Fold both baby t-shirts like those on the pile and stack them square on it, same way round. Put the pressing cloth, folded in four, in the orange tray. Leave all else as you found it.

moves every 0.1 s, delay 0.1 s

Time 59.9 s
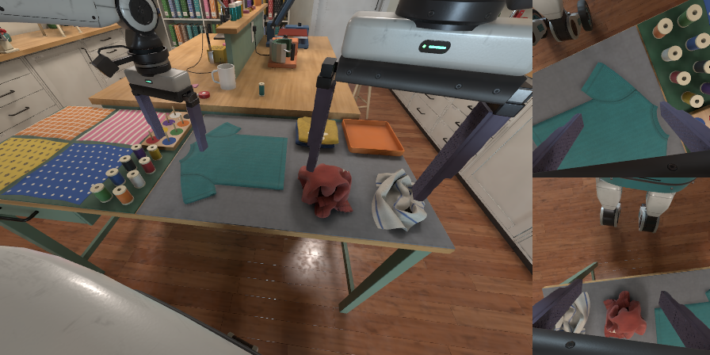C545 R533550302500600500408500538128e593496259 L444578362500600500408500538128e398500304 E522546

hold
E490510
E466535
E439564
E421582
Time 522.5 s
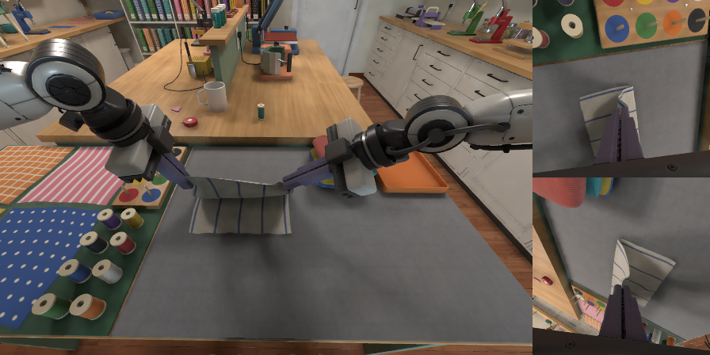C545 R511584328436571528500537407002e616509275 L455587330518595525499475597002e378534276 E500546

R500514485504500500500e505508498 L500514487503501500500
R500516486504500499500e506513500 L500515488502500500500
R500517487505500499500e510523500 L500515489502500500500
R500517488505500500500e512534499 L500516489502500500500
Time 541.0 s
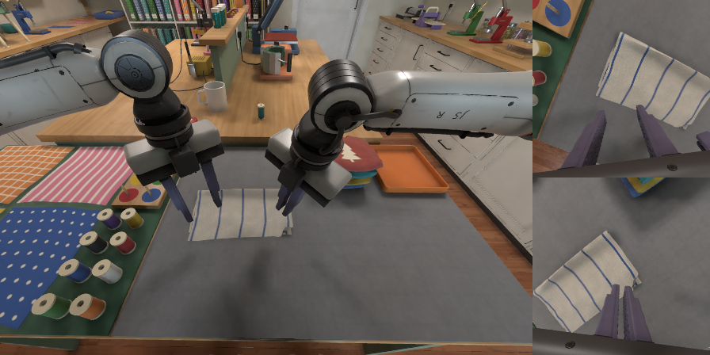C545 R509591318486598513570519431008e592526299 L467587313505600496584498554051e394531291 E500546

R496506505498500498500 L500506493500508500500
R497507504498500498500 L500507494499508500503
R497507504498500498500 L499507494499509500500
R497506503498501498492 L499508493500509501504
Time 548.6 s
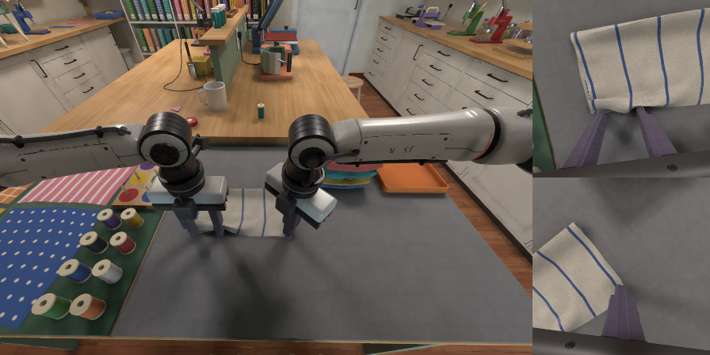C545 R513609314497600504571505429000e589534301 L465609314500600500600500500050e393542291 E500546

L496501517500500500500
L498500517
L499500517
L499500517
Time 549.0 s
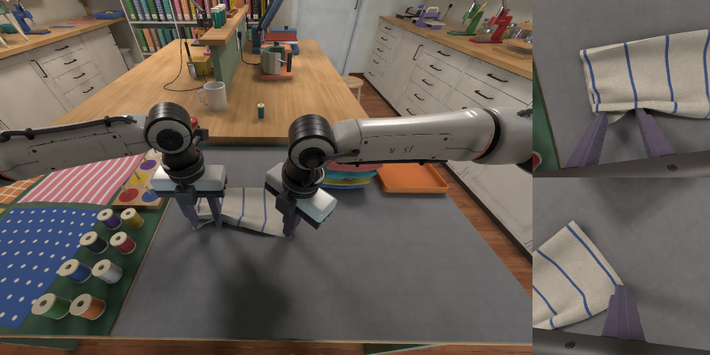C545 R513609314497600504571505429000e589534301 L463609322500600500600500500047e394542292 E500546

L499500518
L499500519
L500500518
L500500517
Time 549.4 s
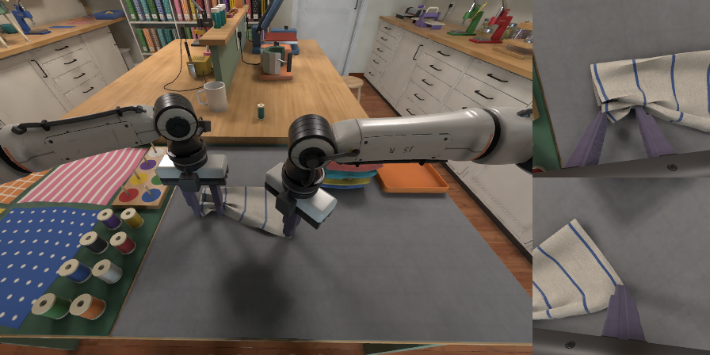C545 R513609314497600504571505429000e589534301 L463609330500600500600500500047e397542294 E500546

L500500516
L501500515
L501500513
L502499510
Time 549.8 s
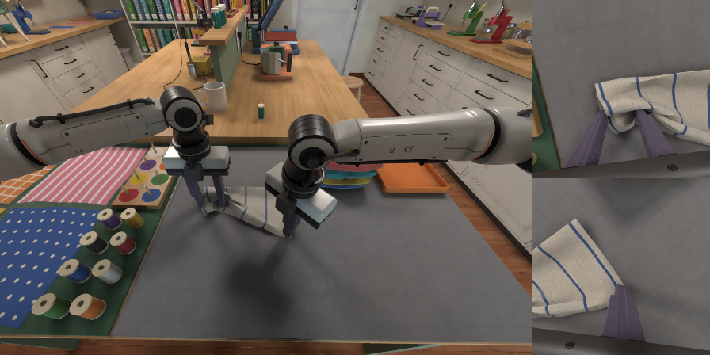C545 R513609314497600504571505429000e589534301 L463609336500600500600500500047e400542295 E500546

L502493508
L502488506500500500497
L503486504500500500496e504489503
L503486503499500500500
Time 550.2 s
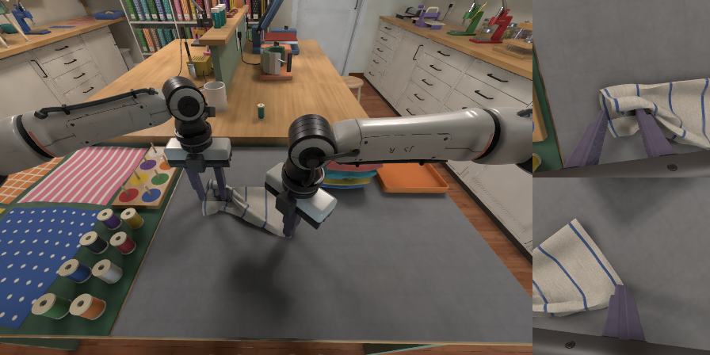C545 R513609314497600504571505429000e589533301 L464604339500600500600500500047e402539297 E500546

L504486502498500500500
L506486502498500500500
L508487501498500500500
L509487500498500500496
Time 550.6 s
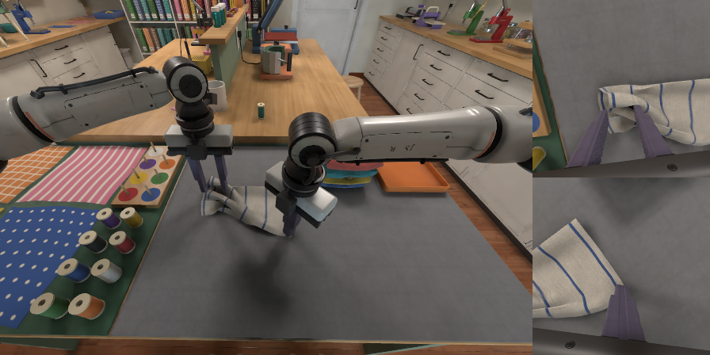C545 R513609314497600504571505429000e589533301 L467597339500600497600500500043e405536299 E500546

L509488500498500500500
L509489500
L509491499499500500500
L508492498498500500497
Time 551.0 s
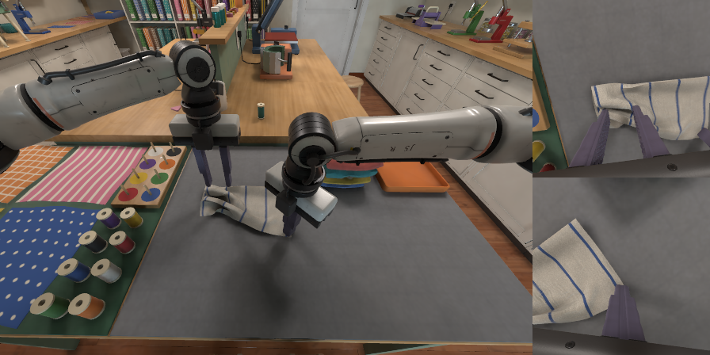C545 R513609314497600504571505429000e589533301 L471592339500600495600500500039e409534300 E500546

L506494498
L505495499
hold
L501499500
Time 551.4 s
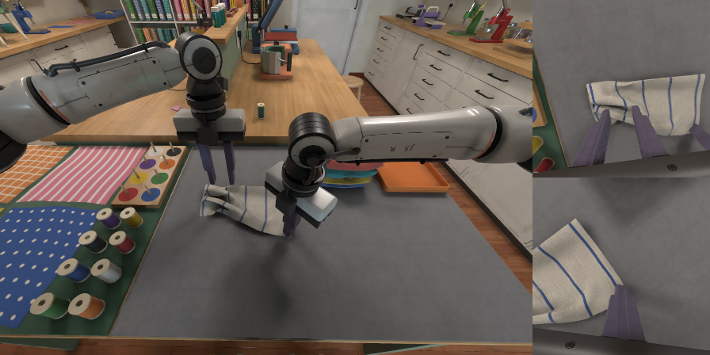C545 R513609314497600504571505429000e589533301 L473590339500600493600500500036e411533301 E500546

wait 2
L500500500500498500500
L500501499500496500500
L499501499500495500500
L498500499500495500500
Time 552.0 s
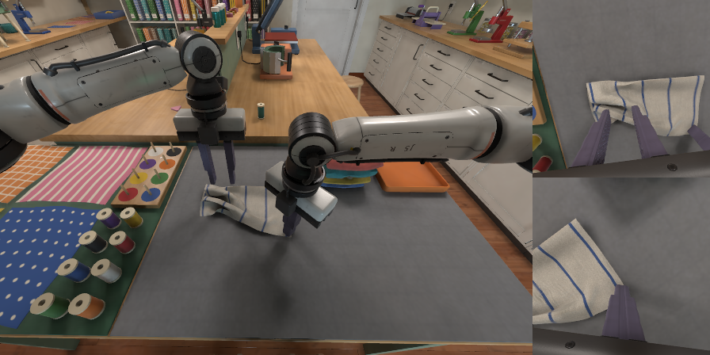C545 R513609314497600504571505429000e589533301 L473590338500600493600500504036e411533301 E500546

L498500498500494500500
L499500498500492500500
L498501498500491500500
L498501497500490501500
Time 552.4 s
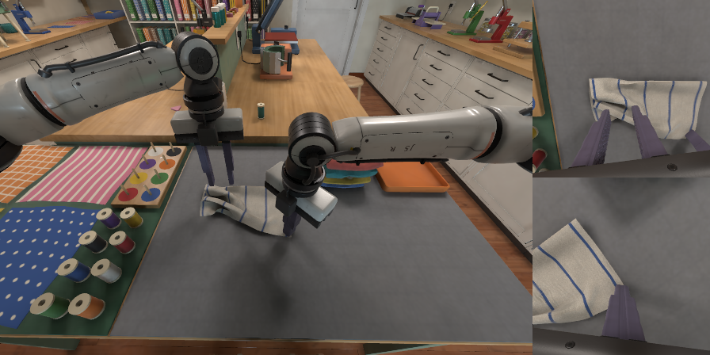C545 R513609314497600504571505429000e589533301 L472590338501600494599500514036e409533300 E500546

L497501497501489501500
L497500498501489500500
L497500498500490500500
L498501497500490501500
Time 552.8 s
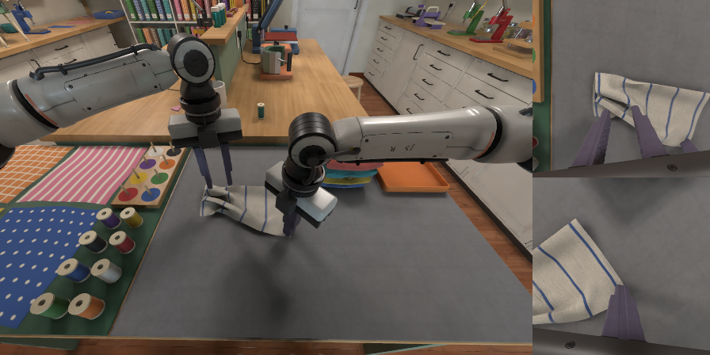C545 R513609314497600504571505429000e589533301 L471590336501600495595500530036e408534299 E500546

L498502497500490501500e496497498
L497501497500489500500
L497501497500489500500
L497502497501490500500
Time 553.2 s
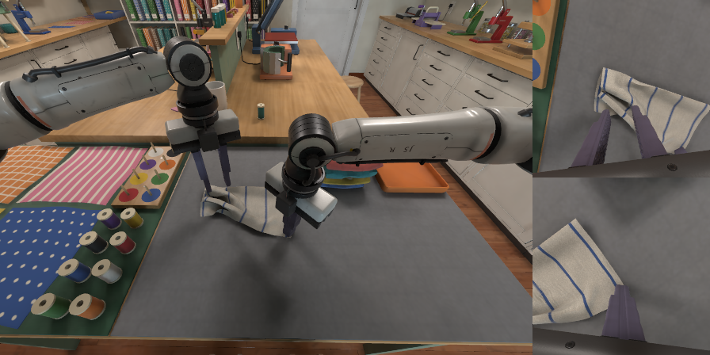C545 R513609314497600504571505429000e589533301 L470591335501600495589501545036e406533299 E500546

L497501498501490501500
L497501497500489501500
L498502497500489500500
L497502497500490500500
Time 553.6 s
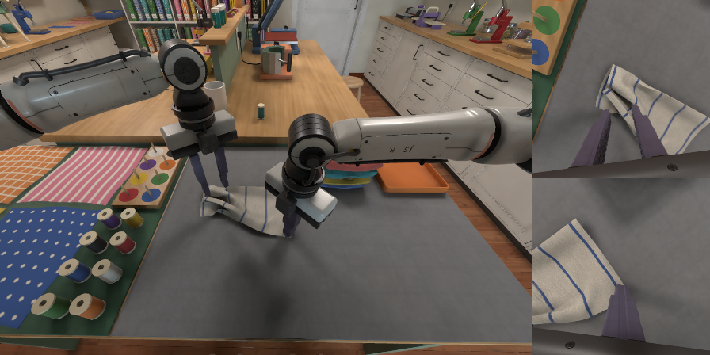C545 R513609314497600504571505429000e589533301 L469592334501600496581501559036e404534297 E500546

L497502498500490501500
L497502497500489501500
L497502497501489500500
L497502497501490500500
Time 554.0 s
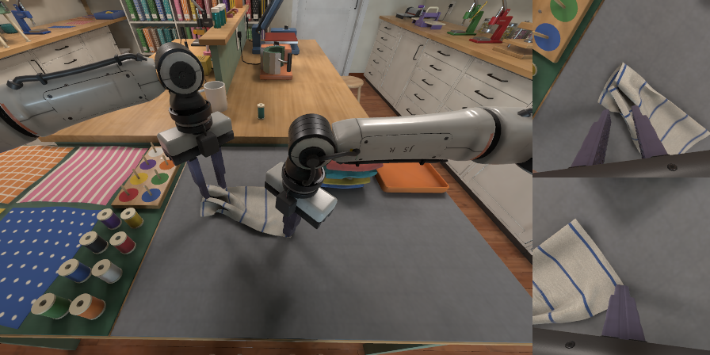C545 R513609314497600504571505429000e589533301 L467593332501600497570501571036e402534296 E500546

L497502497500490500500
L497502497500489501500
L497502497500489501500
L497503497500490500500
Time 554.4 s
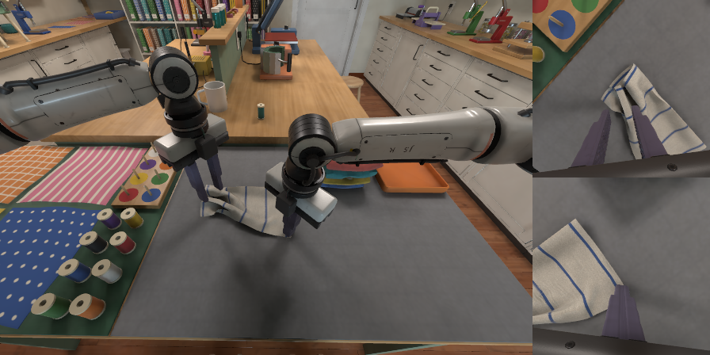C545 R513609314497600504571505429000e589533301 L466594331501600498557501582036e400535296 E500546

L497503498500490500500
L497503498500490501500e497496498
L497503497501489501500
L497503497501489500497
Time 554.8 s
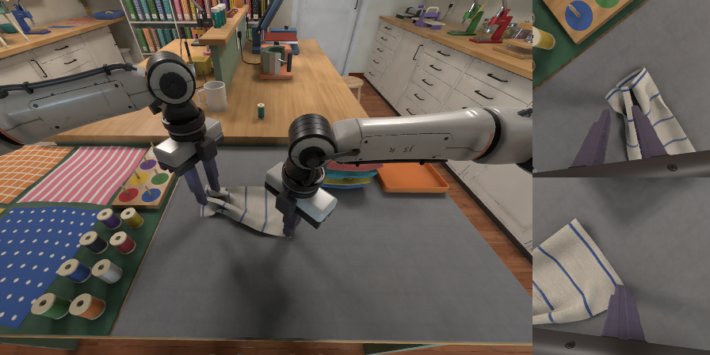C545 R513609314497600504571505429000e589533301 L465595330500600499544501590036e398534295 E500546

L497504497500490500500
L497504497500490500500
L497504497500489501500
L497506497500489501500
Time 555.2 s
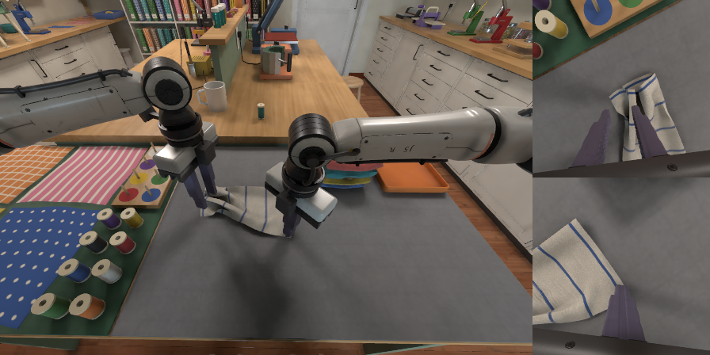C545 R513609314497600504571505429000e589533301 L464596329501600500529500596033e397535294 E500546

L497509497500490500500
L497512497500490500500
L497514498500491500500
L498515498500492500500
